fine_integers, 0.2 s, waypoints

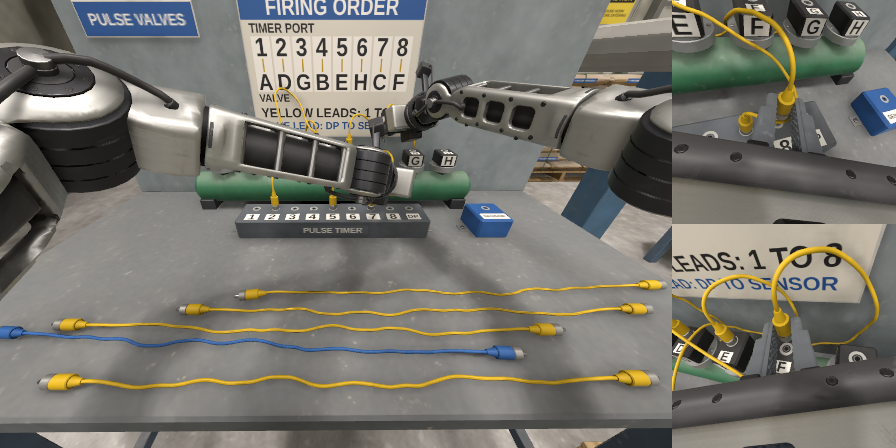R 770 -129 201, 85 31 -43, 35 -94 0, 16. L 617 -119 121, 82 -38 -43, -42 -91 -1, 16. Base. Head 0 32. Camera 129 0 327, 84 0 -54, 0 -100 0
76962,-12933,20135,-24684,-4466,-15607,1617,61708,-11877,12144,24231,-5358,15342,1616,0,0,0,10,5651

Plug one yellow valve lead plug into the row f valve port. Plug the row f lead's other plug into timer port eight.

76888,-12847,20154,-24689,-4464,-15611,16,59103,-11684,10439,24219,-5359,15356,0,36,-3,-2,15,5652
